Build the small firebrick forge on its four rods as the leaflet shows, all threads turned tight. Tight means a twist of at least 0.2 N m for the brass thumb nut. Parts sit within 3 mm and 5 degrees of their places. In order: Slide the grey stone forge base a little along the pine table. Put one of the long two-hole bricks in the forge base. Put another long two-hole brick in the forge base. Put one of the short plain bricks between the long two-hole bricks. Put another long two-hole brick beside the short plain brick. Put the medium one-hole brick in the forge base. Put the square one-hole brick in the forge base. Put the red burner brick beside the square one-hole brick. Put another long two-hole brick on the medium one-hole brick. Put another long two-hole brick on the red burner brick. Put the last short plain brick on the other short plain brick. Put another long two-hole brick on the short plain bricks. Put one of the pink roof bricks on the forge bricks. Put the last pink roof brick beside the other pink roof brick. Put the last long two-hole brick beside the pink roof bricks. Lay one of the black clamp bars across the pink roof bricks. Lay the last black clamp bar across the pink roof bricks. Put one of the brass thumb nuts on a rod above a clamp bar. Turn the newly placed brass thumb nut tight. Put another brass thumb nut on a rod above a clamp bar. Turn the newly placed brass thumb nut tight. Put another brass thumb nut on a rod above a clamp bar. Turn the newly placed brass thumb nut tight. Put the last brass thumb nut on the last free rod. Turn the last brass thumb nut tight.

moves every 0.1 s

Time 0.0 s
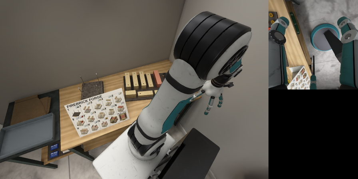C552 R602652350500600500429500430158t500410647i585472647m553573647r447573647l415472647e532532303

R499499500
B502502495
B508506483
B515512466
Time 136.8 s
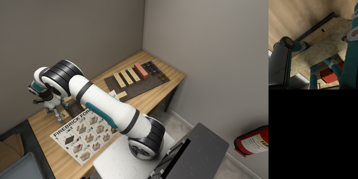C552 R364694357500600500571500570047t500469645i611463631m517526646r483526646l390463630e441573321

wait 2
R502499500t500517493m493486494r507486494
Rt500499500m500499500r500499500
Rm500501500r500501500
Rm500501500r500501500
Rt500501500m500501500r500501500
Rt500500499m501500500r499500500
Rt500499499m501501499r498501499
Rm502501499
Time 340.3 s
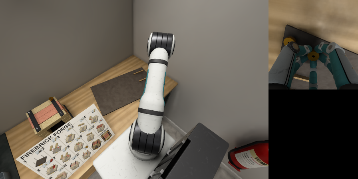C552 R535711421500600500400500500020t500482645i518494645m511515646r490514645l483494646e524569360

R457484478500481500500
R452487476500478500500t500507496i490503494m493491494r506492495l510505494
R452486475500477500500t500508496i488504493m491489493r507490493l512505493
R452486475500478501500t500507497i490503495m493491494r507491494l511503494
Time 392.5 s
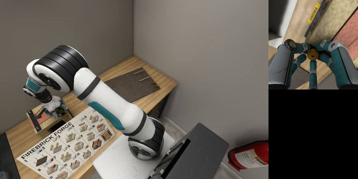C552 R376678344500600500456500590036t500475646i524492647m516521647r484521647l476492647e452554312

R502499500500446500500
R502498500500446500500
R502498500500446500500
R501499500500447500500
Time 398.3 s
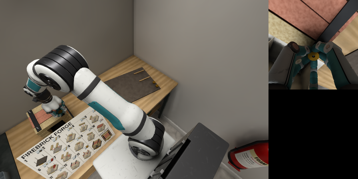C552 R376678344500600500593500538020t500483645i513488645m516510645r491516645l482500645e452554312

hold
R501497501500503500500i490522490m474495488
hold
hold
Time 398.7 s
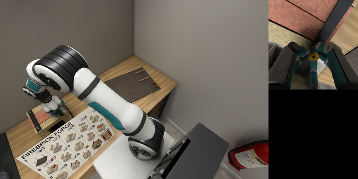C552 R376678344500600500595500531020t500483644i513490644m515511646r490517646l486489644e452554312

Rt501506497i493507495m488493493r506487493l509504495
R504498497t500501499i500496500m502498499r504497498l500503500
Rt500499500i500491501m504500500r504500499l498503501
Ri500492501m504500500r502500499l498503500
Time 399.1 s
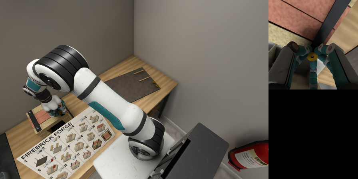C552 R376678344500600500596500529022t500482645i515495644m513511646r488518647l487485644e452554312

Rt500500499i500494500m503501500r501500499l498503500
Rt500499499i501497500r500500499l498503500
Rt500496500i503497500m503503500r498502499l495502500
Rt500493501i508498501m502507501r496503500l492502501
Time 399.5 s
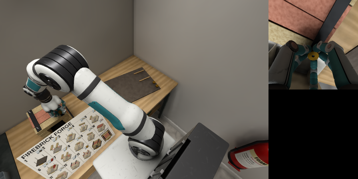C552 R376678344500600500596500529026t500480645i516489645m517513646r488519646l484487645e452554312

Ri508501502m500507501l490505502
Ri507503502m499506501l493504502
Rt500499501m499504500
Rm499502500
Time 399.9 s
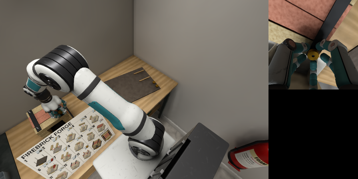C552 R376678344500600500596500529036t500474646i524491647m516520647r485522646l475492647e452554312

Ri501501500
hold
Rm500501500
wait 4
R504484501500499500500
R509470504500497500500
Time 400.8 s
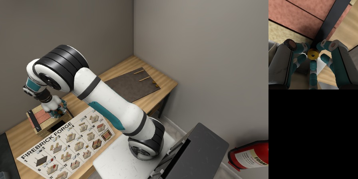C552 R377676344501600500595499530037t500474646i525492647m516522647r485522646l475492647e453553312

R523468512500492501500
R537477520500486500500
R546491525500482500500
R548503527500481500500
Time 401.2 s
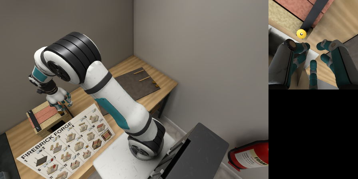C552 R390666352500600500588500547037t500474646i525492647m516522647r485522646l475492647e463545312

R549510528500481500500
R549511527500481499500
R550511527500481499500
R550511527500481500500
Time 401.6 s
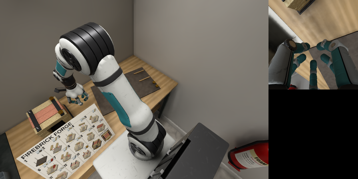C552 R408671362500600500574500567037t500474646i525492647m516522647r485522646l475492647e472542317

R549511528500481500500
R549511528500481500500
R549511527500480499500
R549510527501480499500
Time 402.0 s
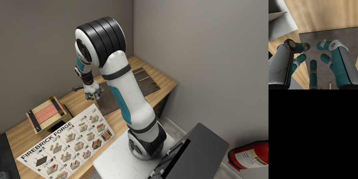C552 R431676375500600499549501587037t500474646i525492647m516522647r485522646l475492647e479541322

R549511527501481500500
R550511527500481500500
R549511527500481500500
R549511527501481500500
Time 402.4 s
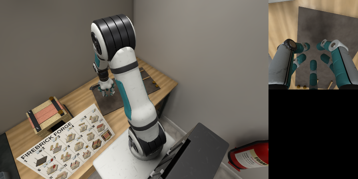C552 R451681387499600499523501597037t500474646i525492647m516522647r485522646l475492647e485542329

R549511527501480499500
R549511527500480499500
R549511527500481500500
R549510527501481500500
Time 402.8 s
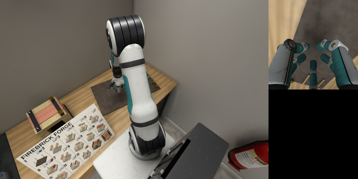C552 R470686397500600499498501600037t500474646i525492647m516522647r485522646l475492647e493545338

R548510527501481499500
R548511527500481499500
R548511527500480500500
R549511527501480500500
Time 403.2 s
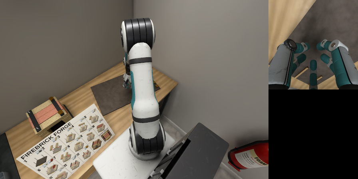C552 R493691410499600499467501594037t500474646i525492647m516522647r485522646l475492647e502550346

R549511526501481499500
R548511526501481499500
R548511527500481500500
R548511527500481500500
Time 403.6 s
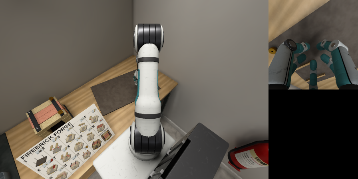C552 R511696421500600500444500583037t500474646i525492647m516522647r485522646l475492647e512558354

R548511526501481499500
R548510526501481499500
R548510526501481500500
R546511525501481500500
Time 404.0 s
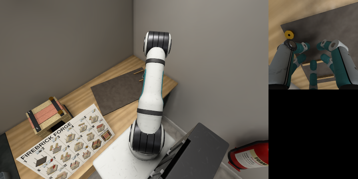C552 R534702434500600500421500561037t500474646i525492647m516522647r485522646l475492647e522569361

R536512519501485500500
R523513512500491499500
R511508505501496499500
hold
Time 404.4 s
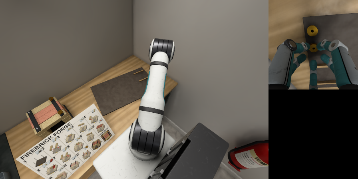C552 R545707440500600500412500548037t500474646i525492647m516522647r485522646l475492647e528578364

hold
R499499498500500500500
hold
R500501499
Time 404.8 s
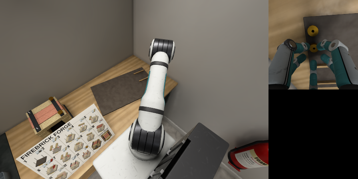C552 R545707440500600500412500548037t500474646i525492647m516522647r485522646l475492647e528578364

R499508499
R499516498
R499519498
R500516499
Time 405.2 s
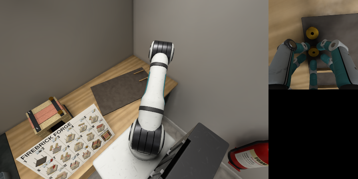C552 R545713440500600500412500548037t500474646i525492647m516522647r485522646l475492647e528582366

R500509499
hold
hold
R500499499
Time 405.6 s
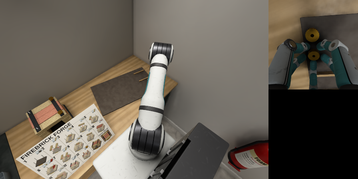C552 R545716440500600500412500548037t500474646i525492647m516522647r485522646l475492647e528584367

Rt500501500i498501500m499499500r500499500l502501500
Rt500505500i495502500m497496500r502496500l505502500
Rm495493500r504494500
Rt500505500i495502500m497496500r505493500l505502500
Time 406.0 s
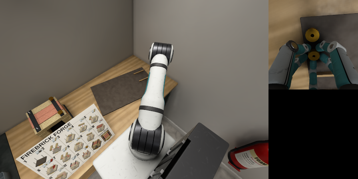C552 R545716440500600500412500548028t500478646i521493647m513517647r487518646l479493647e528584367

Rt500505500i495501500m497496500r503497500l505501500
Rt500505500i495501500m497496500r503497500l505501500
Rt500502498i495502497m496495497r503497497l505501497
Rt500506496i489504493m493490493r507491494l510503494
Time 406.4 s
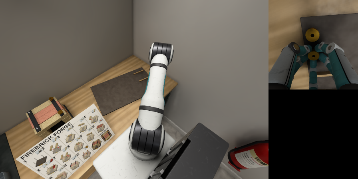C552 R545716440500600500412500548023t500481647i519494648m511516647r488516647l482494647e528584367

Rt500510494i484506490m490486490r510487491l514505491
Rm491487491
Ri486506492
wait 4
R498498498
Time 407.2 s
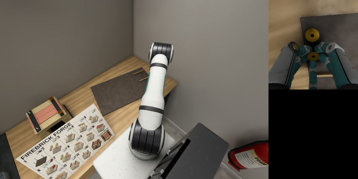C552 R545716440500600500412500548020t500482646i518494646m511515646r489515646l483495646e528584367

hold
hold
hold
R499484497500499500500
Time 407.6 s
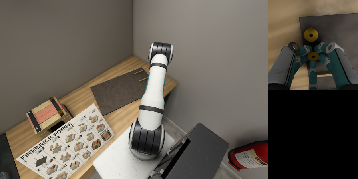C552 R545716440500600500412500548020t500482646i518494646m511515646r489515646l483495646e528583367

R495469495500497500500
R485458490500492500500
R473459483500487500500
R463468477500482500500
